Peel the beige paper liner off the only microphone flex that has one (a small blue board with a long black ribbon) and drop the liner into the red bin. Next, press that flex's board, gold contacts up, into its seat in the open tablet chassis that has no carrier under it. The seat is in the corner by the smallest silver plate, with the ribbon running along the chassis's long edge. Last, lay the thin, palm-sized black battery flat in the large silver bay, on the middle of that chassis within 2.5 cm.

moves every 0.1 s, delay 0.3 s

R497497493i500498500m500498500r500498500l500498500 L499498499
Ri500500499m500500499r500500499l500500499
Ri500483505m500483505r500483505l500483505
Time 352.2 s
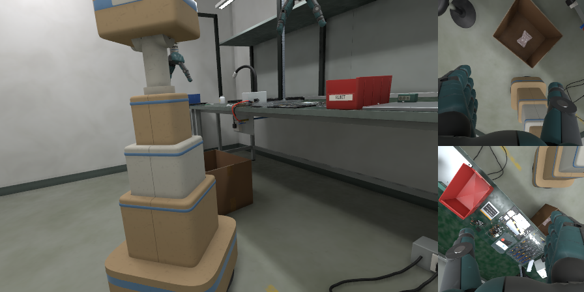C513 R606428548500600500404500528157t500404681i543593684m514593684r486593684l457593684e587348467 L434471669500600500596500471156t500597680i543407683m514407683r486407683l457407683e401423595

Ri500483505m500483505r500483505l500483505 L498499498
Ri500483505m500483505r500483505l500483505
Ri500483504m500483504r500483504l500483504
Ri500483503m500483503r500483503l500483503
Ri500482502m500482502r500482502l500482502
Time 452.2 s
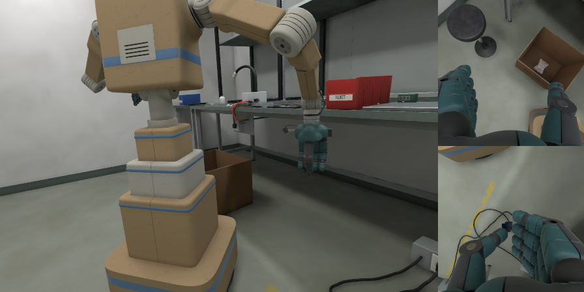C513 R597580484499600499550501587008t500479681i543513684m514513684r486513684l457513684e562463429 L377501674513590542596500471156t500597680i543407683m514407683r486407683l457407683e336471577

R499482500e499487501 L499482499e503485500
R499478500e500482500 L499478499e504482500
R500474500e502478499 L499474499e503479502
R500475499e502478499 L499475499e503480502
R500478499e501481500 L499477500e503482501
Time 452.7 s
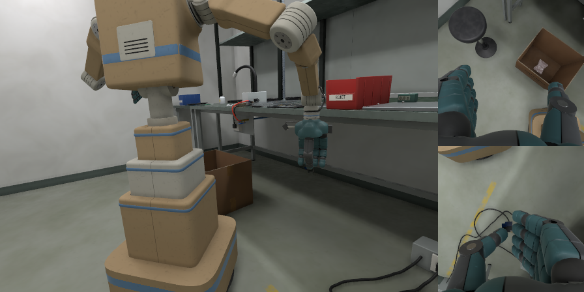C513 R597575484500600499550501587008t500479681i543513684m514513684r486513684l457513684e562458429 L377496674513590542596500471156t500597680i543407683m514407683r486407683l457407683e336467577

R500479500e500483500 L499479500e503483501
R500480500e500484501 L499480499e503483500
R499481499e499485501 L499481499e503483500
R499479499e499483500 L499480499e503483500
R499479500e499483501 L499480499e503482500
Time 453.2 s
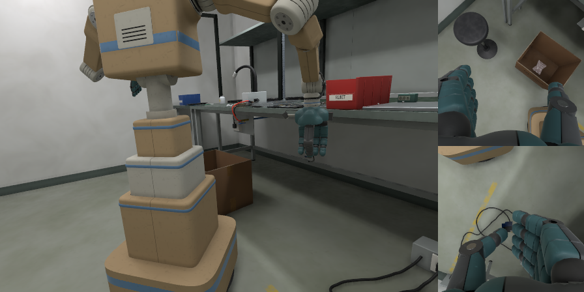C513 R598563484500600499550501587008t500479681i543513684m514513684r486513684l457513684e563447428 L377484674513590542596500471156t500597680i543407683m514407683r486407683l457407683e336456577

R500479500e499483501 L499479499e503482500
R500478499e500482501 L499479499e503481501
R499477499e500481500 L499478500e503481501
R499478499e500482501 L500479499e503481501
R499479500e499483501 L500479499e503482500
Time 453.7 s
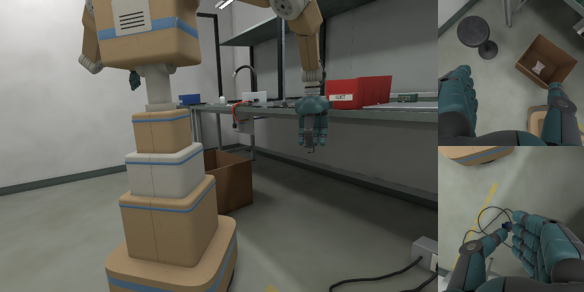C513 R597554484500600499550501587008t500479681i543513684m514513684r486513684l457513684e562437428 L377474674513590542596500471156t500597680i543407683m514407683r486407683l457407683e337445577

R499479500e500483501 L499479499e502481500
R499479499e500482501 L499479499e502481501
R499478499e500482501 L499479499e502481501
R499479499e500482501 L499479499e503481501
R500481499e499484502 L499480499e503482500
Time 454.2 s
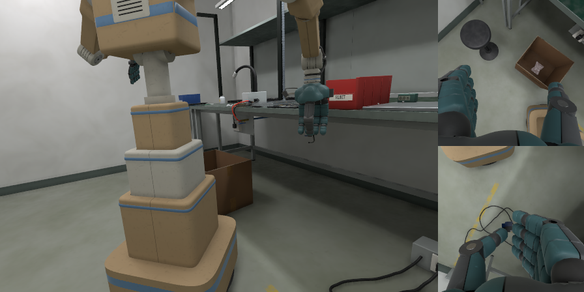C513 R597541484500600499550501587008t500479681i543513684m514513684r486513684l457513684e562426428 L377462674513590542596500471156t500597680i543407683m514407683r486407683l457407683e338434577

R500484499e497488503 L499484499e503484499
R499488500e498492503 L498489500e503489499
hold
hold
L499498499
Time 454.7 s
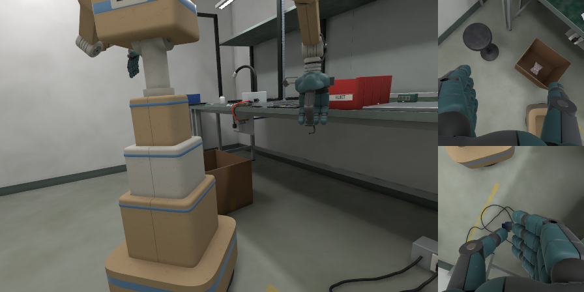C513 R598531484500600499550501587008t500479681i543513684m514513684r486513684l457513684e562416428 L377452674513590542596500471156t500597680i543407683m514407683r486407683l457407683e338423576

hold
hold
R496484509501498499500
R493470520503496499500
R492466524503495499500
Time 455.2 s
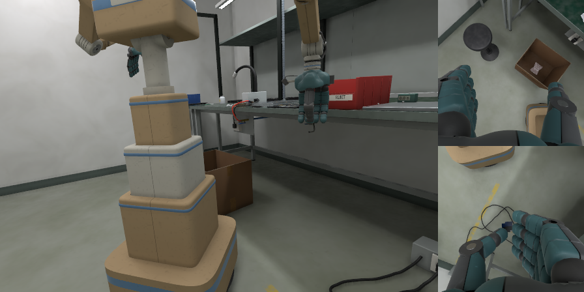C513 R597530484500600499550501587008t500479681i543513684m514513684r486513684l457513684e561415428 L377451674513590542596500471156t500597680i543407683m514407683r486407683l457407683e338422576

R492467523503495499500
R492466523503496499500
R492467523503496499500
R493469523503495499500
R496471523503495499500
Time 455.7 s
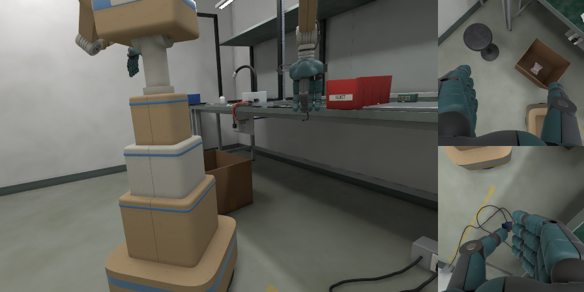C513 R594517493502600503544497590008t500479681i543513684m514513684r486513684l457513684e568404428 L377451674513590542596500471156t500597680i543407683m514407683r486407683l457407683e338422576

R502478523501492500500
R510487524500488500500
R516493525499486500500
R518495525499485500500
R518496525499485500500
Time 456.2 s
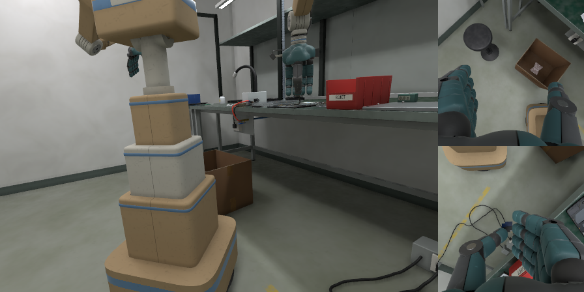C513 R591503505503600507536492593008t500479681i543513684m514513684r486513684l457513684e577389434 L377451674513590542596500471156t500597680i543407683m514407683r486407683l457407683e338422576

R519496525498486500500
R519496525498486500500
R518496525499486499500
R518496524499486499500
R519496524498486499500
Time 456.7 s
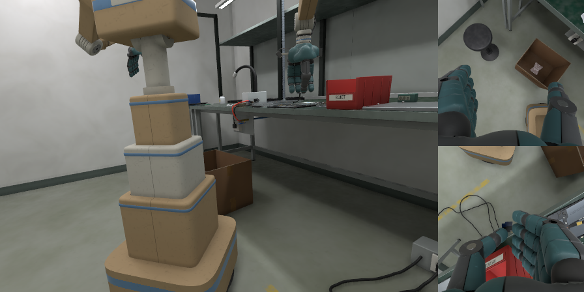C513 R601500521500600505507495600008t500479681i543513684m514513684r486513684l457513684e578404444 L377451674513590542596500471156t500597680i543407683m514407683r486407683l457407683e338422576

R518496524498485499500
R517496522498486499500
R515496517496487498500
R512496513494488496500
R510496508492490494500
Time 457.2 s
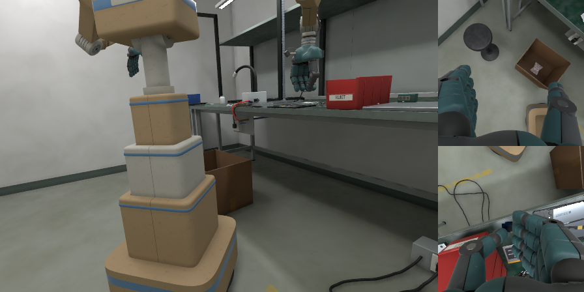C513 R612498535499600501478499598008t500479681i543513684m514513684r486513684l457513684e579417460 L377451674513590542596500471156t500597680i543407683m514407683r486407683l457407683e338422576

R508496505491490494500
R507497503491490494500
R507497503491490494500
R507497503491491494500
R507497502490491494500
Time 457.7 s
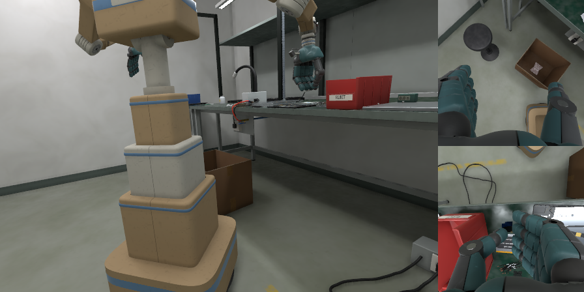C513 R619497542506599489458512590008t500479681i543513684m514513684r486513684l457513684e577425475 L377451674513590542596500471156t500597680i543407683m514407683r486407683l457407683e338422576

R507497502490490493500
R507497503491490493500
R507497502491490494500
R506497500490491494500
R503497497490495493500
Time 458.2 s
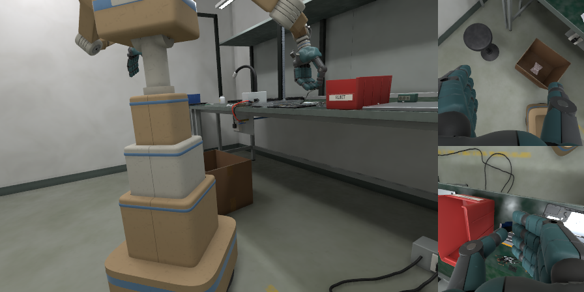C513 R624497544521594474444533576008t500479681i543513684m514513684r486513684l457513684e573431486 L377451674513590542596500471156t500597680i543407683m514407683r486407683l457407683e338422576

R501497494490499492500
R500497492489502491500
R499496491489503490500
R498497490489503490500
R498497490489504491500
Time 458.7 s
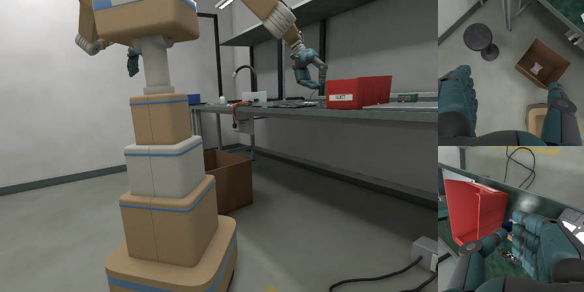C513 R627496544536585461441553562008t500479681i543513684m514513684r486513684l457513684e567437494 L377451674513590542596500471156t500597680i543407683m514407683r486407683l457407683e337422576

R499497490489504491500
R499497490490503491500
R499498494494501494500
R499498498498500498500
hold
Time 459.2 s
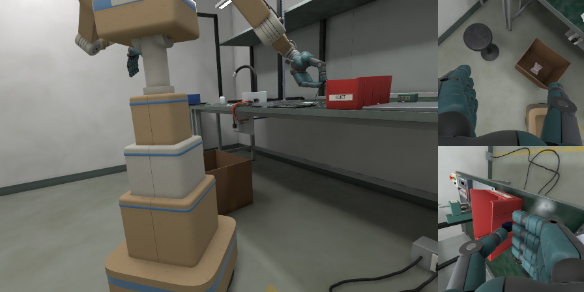C513 R627494539545569444455572553008t500479681i543513684m514513684r486513684l457513684e560442502 L377451674513590542596500471156t500597680i543407683m514407683r486407683l457407683e337422576

hold
hold
hold
R499498498
hold
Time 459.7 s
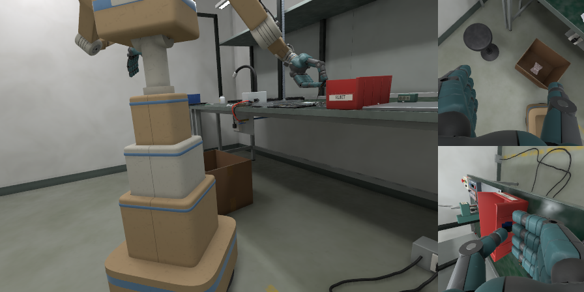C513 R627494537549562438461579548008t500479681i543513684m514513684r486513684l457513684e558444503 L377451674513590542596500471156t500597680i543407683m514407683r486407683l457407683e337422576

hold
R500498498
hold
hold
R501500497
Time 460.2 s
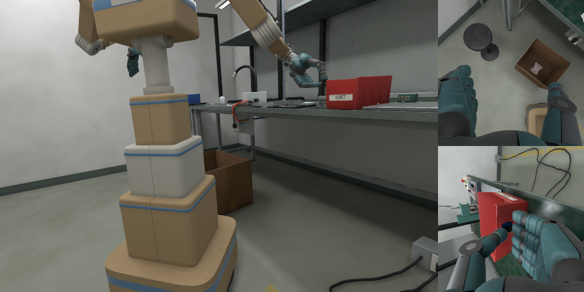C513 R627494537549562438461579548008t500479681i543513684m514513684r486513684l457513684e558444503 L377451674513590542596500471156t500597680i543407683m514407683r486407683l457407683e337422576

R503502494
R503504493
R502505496
R498505501
R494503506
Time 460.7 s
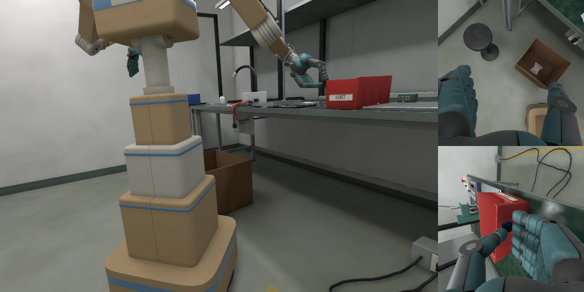C513 R628495536549562438461579548008t500479681i543513684m514513684r486513684l457513684e558444502 L377451674513590542596500471156t500597680i543407683m514407683r486407683l457407683e337422576

R492502510
R491502511
R490502511
R491501511
R491502511
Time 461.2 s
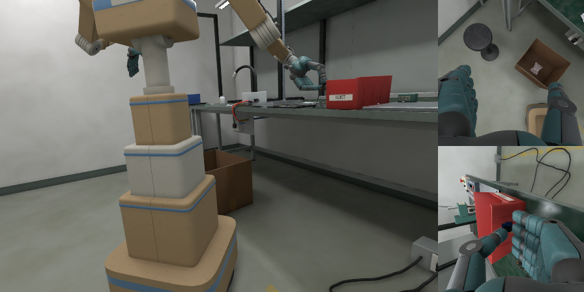C513 R626498538549562438461579548008t500479681i543513684m514513684r486513684l457513684e557444505 L377451674513590542596500471156t500597680i543407683m514407683r486407683l457407683e337422576

R491503510
R491503511
R492503512
R492504511
R491505510
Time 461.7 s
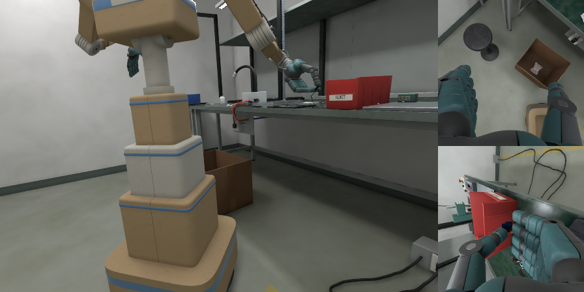C513 R621500544549562438461579548008t500479681i543513684m514513684r486513684l457513684e553445511 L377451674513590542596500471156t500597680i543407683m514407683r486407683l457407683e337422576

R494503506
hold
hold
hold
R498499501
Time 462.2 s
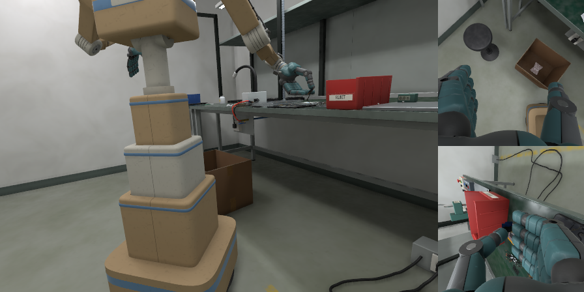C513 R617502550549561438462579548008t500479681i543513684m514513684r486513684l457513684e549445517 L377451675513590542596500471156t500597680i543407683m514407683r486407683l457407683e337422576

R496499505
R494500507
R494501507
R495503507
R495503506 L500498498
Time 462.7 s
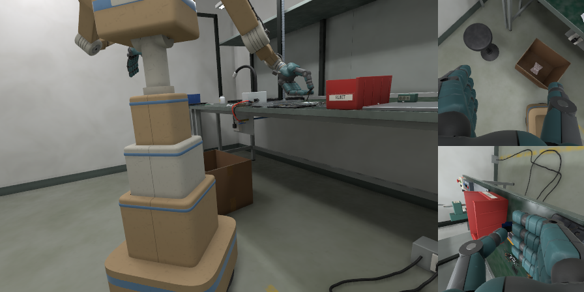C513 R616503551549562438461579548008t500479681i543513684m514513684r486513684l457513684e549445518 L377451674513590542596500471156t500597680i543407683m514407683r486407683l457407683e337422576

R495504506
R495504505
hold
hold
hold
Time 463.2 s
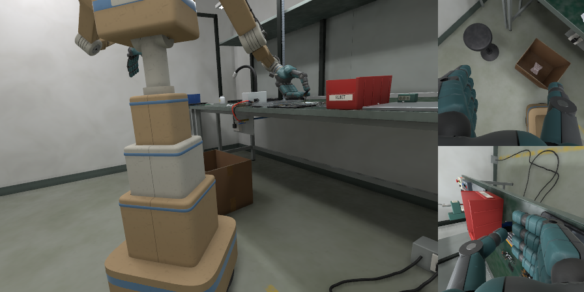C513 R613505556549562438462579548008t500479681i543513684m514513684r486513684l457513684e546444523 L377451674513590542596500471156t500597680i543407683m514407683r486407683l457407683e337422576

hold
R500499499
R499500500
R497503503
R496505504
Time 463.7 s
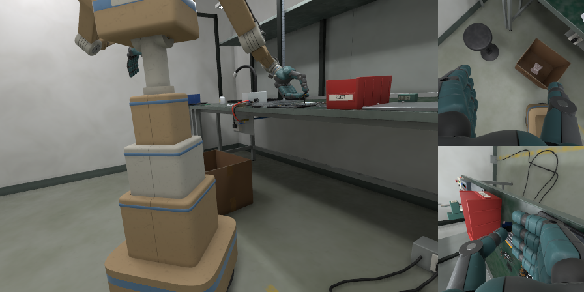C513 R612506556549562438461579548008t500479681i543513684m514513684r486513684l457513684e546444524 L377451674513590542596500471156t500597680i543407683m514407683r486407683l457407683e337422576

R496505504
R497504503
R497503502
R498502501
hold
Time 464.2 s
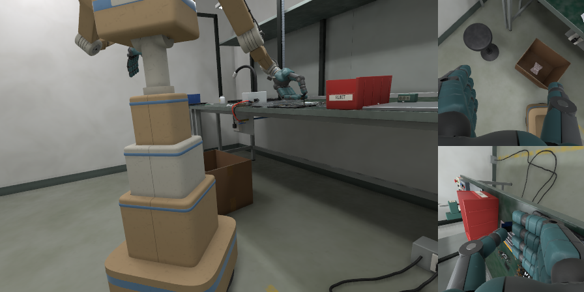C513 R611508558549562438462579548008t500479681i543513684m514513684r486513684l457513684e544443527 L377451674513590542596500471156t500597680i543407683m514407683r486407683l457407683e337422576

hold
hold
hold
hold
hold
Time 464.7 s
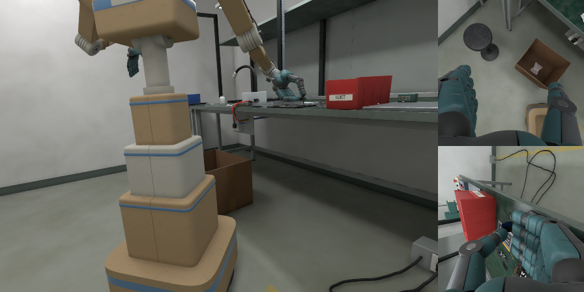C513 R610510560549562438461579548008t500479681i543513684m514513684r486513684l457513684e544442529 L377451674513590542596500471156t500597680i543407683m514407683r486407683l457407683e337422576

hold
R500500498
R501501497
R502500495500502500500
R505500492500504500500
R507500491500505500500
R507499491500506500500
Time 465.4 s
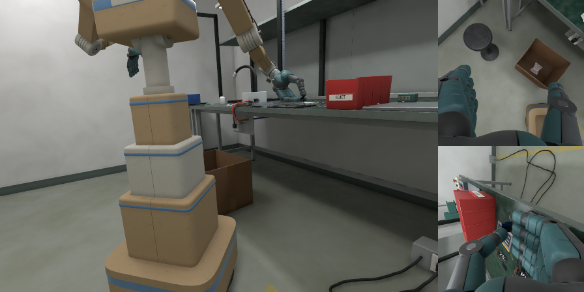C513 R610510559549562438461579548008t500479681i543513684m514513684r486513684l457513684e544442529 L377451674513590542596500471156t500597680i543407683m514407683r486407683l457407683e337422576

R507499491501506500500
R506498492501505500500
R504498492500504501500
R503498493
R499499498501501500500
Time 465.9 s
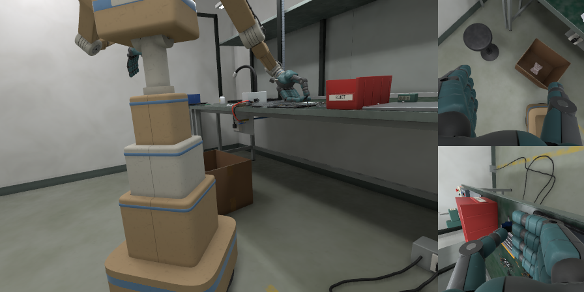C513 R614511555542561433467579552008t500479681i543513684m514513684r486513684l457513684e547437533 L377451675513590542596500471156t500597680i543407683m514407683r486407683l457407683e337422576

R495500502
R494501505e496480526
R494501504e496476531
R496500501e497483520
Re499493508
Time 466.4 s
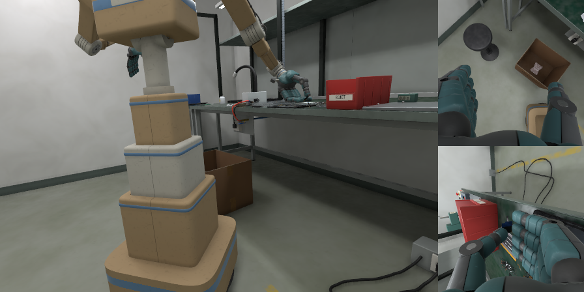C513 R614512556540561432469579553008t500479681i543513684m514513684r486513684l457513684e548434537 L377451674513590542596500471156t500597680i543407683m514407683r486407683l457407683e337422576

hold
hold
hold
hold
Rt500505498i500499499m500499499r500499499l500499499
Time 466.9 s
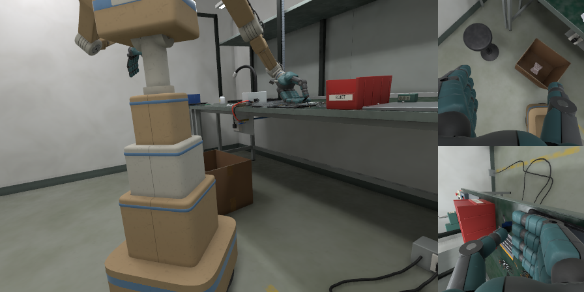C513 R613513557540561432469579553008t500479681i543513684m514513684r486513684l457513684e547428544 L377451674513590542596500471156t500597680i543407683m514407683r486407683l457407683e337422575

Rt500501499i500503500m500503500r500503500l500503500
Rt500498500i500507500m500507500r500507500l500507500
Rt500496500i500507500m500507500r500507500l500507500
Rt500496500
hold
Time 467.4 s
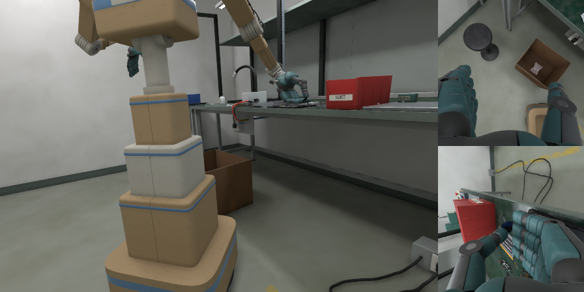C513 R613513557540562432469579553009t500480681i543515684m514515684r486515684l457515684e547428544 L377451675513590542596500471156t500597680i543407683m514407683r486407683l457407683e337422575

hold
hold
hold
hold
hold
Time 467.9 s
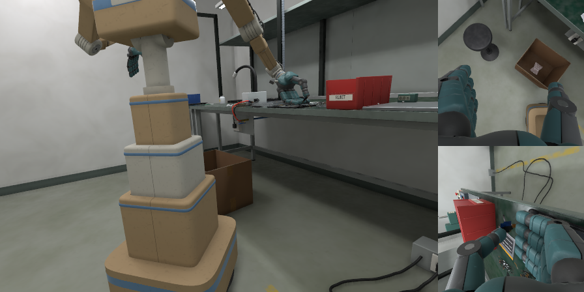C513 R613513557540562432469579553019t500476681i543521684m514521684r486521684l457521684e547428543 L377451674513590542596500471156t500597680i543407683m514407683r486407683l457407683e337422575

R497496500503499502500
R495496503506497504500
R493496503507496504500
R494496503507497504500
R495496506506497503500
R495497508505497503500
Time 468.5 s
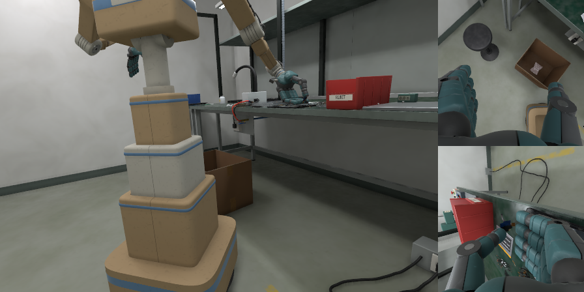C513 R613512559539566436465575556019t500476681i543521684m514521684r486521684l457521684e548434536 L377451675513590542596500471156t500597680i543407683m514407683r486407683l457407683e337422575

R494497508505497504500
R495494507505498503500
R496491505506498503500
R498486503506497504500
R499478500506497504500
